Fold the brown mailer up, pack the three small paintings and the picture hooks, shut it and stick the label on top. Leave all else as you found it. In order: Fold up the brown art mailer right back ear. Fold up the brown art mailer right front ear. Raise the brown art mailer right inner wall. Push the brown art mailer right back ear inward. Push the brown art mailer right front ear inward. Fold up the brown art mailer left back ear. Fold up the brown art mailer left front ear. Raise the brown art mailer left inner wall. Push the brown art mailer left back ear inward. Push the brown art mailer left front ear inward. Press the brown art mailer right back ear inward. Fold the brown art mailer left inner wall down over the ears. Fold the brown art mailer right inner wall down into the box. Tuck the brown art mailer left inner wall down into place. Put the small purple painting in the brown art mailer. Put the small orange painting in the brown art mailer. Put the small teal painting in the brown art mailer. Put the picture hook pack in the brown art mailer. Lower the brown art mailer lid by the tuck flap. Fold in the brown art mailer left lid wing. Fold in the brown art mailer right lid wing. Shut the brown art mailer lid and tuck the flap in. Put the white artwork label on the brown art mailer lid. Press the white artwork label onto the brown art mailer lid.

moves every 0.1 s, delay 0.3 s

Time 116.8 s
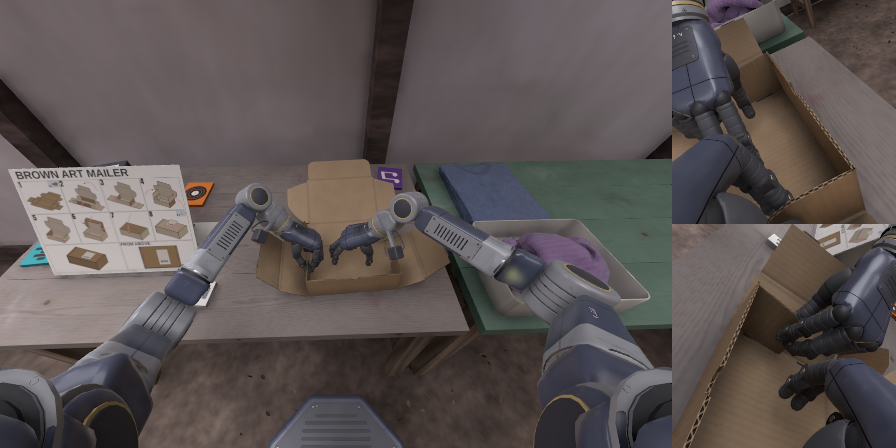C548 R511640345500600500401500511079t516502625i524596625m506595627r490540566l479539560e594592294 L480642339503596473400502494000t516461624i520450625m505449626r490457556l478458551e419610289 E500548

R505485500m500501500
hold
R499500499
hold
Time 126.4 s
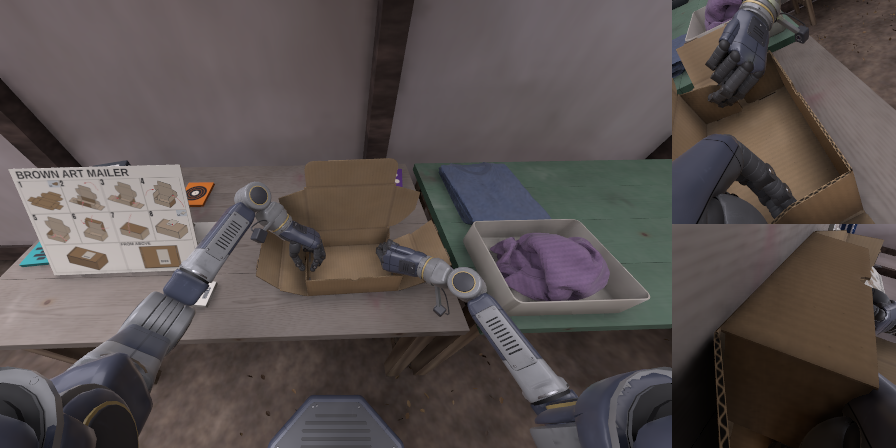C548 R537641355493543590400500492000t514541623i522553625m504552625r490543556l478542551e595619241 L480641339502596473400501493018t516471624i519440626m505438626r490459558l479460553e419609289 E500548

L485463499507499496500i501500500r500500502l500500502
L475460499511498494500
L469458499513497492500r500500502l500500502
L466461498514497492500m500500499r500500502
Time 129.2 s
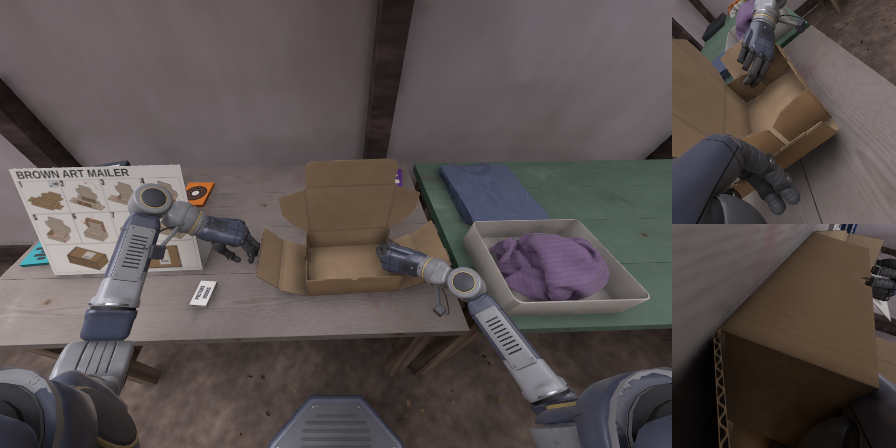C548 R537641355493543590400500492000t514541623i522553625m504552625r490543556l478542551e595620241 L439631339512599501401512491020t515471624i524436626m506436625r490460566l479461559e401610270 E500548

L548485503501500487500m500495500
L547492502501500485500
L545500502501500484500m499498501
L542505502501500484500m499499501
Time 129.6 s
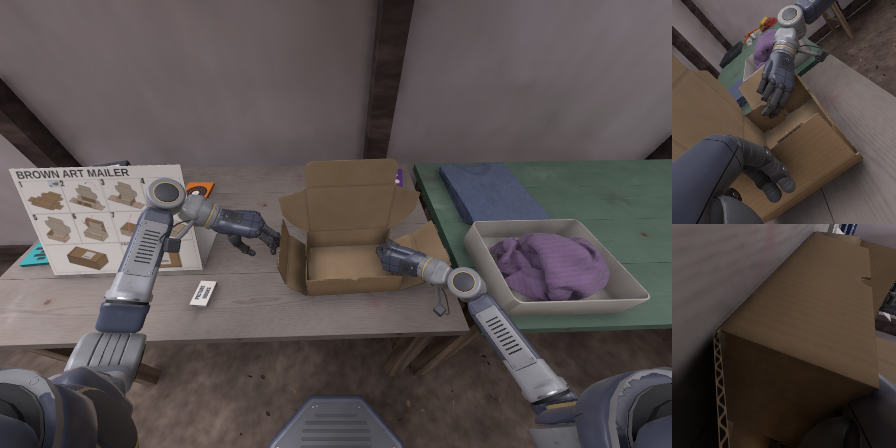C548 R537641355493543590400500492000t514541623i522553625m504552625r490543556l478542551e595620241 L454624341526597502404526493044t515482624i524424625m507423625r490460566l479461559e404611273 E500548

L533503502501499484500
L523499502501499486500m500500501
L516503501501500491500m500501500
L513510500501500496500m501501500
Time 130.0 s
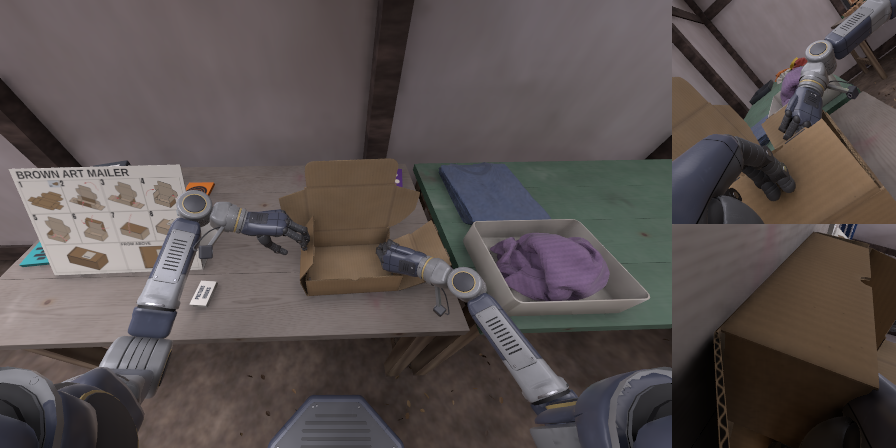C548 R537641355493543590400500492000t514541623i522553625m504552625r490543556l478542551e595620241 L473623342548588503412548494045t515483624i524424625m506422625r490460566l479461559e413617273 E500548

L510514500
L508515500500500502500
L505514500500500506500m500501500e497498502
L502513500499500509500
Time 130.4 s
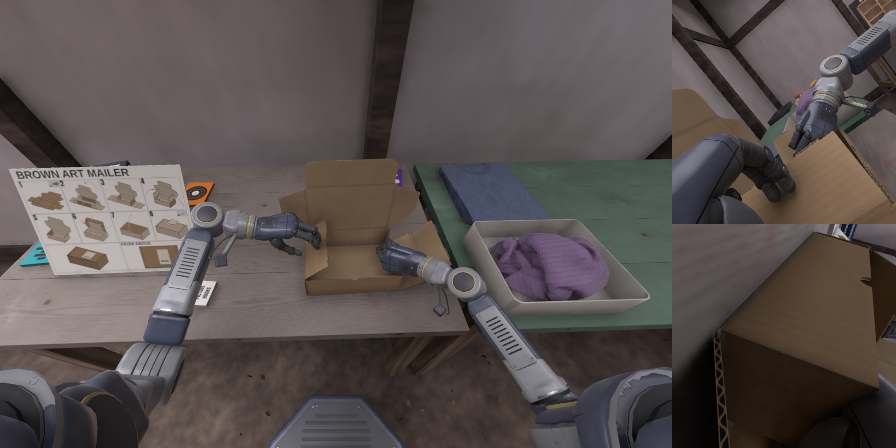C548 R537641355493543590400500492000t514541623i522553625m504552625r490543556l478542551e595620241 L480626343558582504419558494045t515483624i524424625m506423625r490460566l479461559e418621271 E500548

L502511499499500510500
L503508500499500509500m500504499
L502505500500500506500
Lm500504499
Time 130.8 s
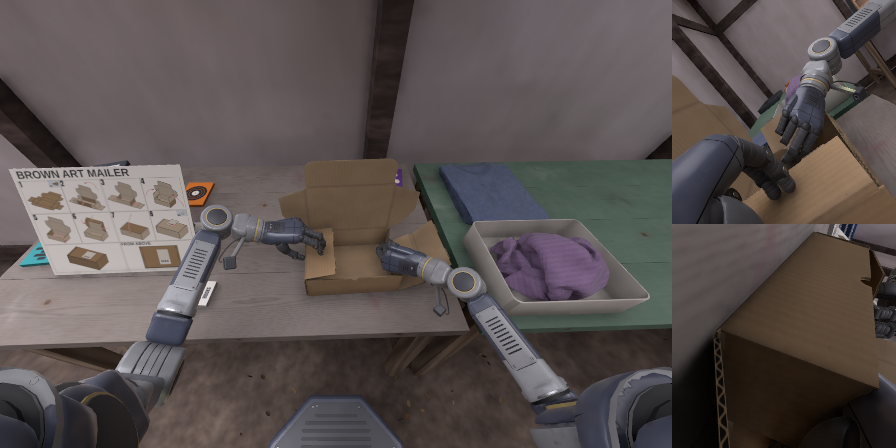C548 R537641355493543590400500492000t514541623i522553625m504552625r490543556l478542551e595620241 L482631343550586503414550494046t515483624i524424625m506421626r490460566l479461559e418620272 E500548

Lm500504500
hold
Lm500504500
hold
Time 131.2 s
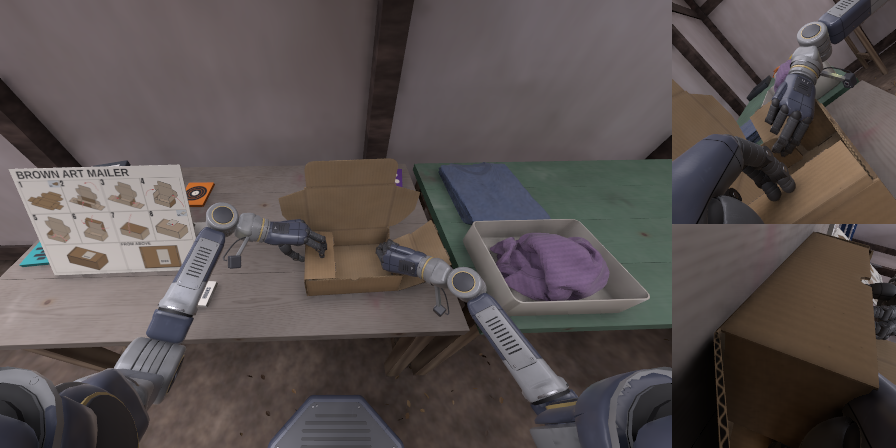C548 R537641355493543590400500492000t514541623i522553625m504552625r490543556l478542551e595620241 L482633343544590503411544494045t515483624i524424625m506422625r490460566l479461559e417620273 E500548

Lm500504499
hold
L500501500500500501500i500505500m500502499
L501502500501500507500m500501500
